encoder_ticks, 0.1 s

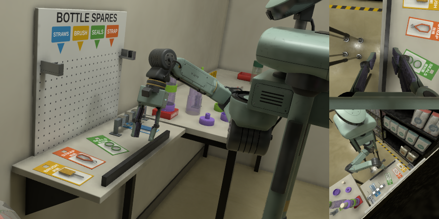R joints 72 86 -62 131 -63 97 -34, 545 16 92, -3 34 -94, 99 13 1, 42. Torso joints 562. Base. Camera 43 972 508, 40 -87 -29, -88 -45 13
2871,3023,1343,3538,1333,3155,1667,42,562,0,0,2048

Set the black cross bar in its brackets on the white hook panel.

2893,3015,1334,3525,1322,3159,1669,42,562,0,0,2048
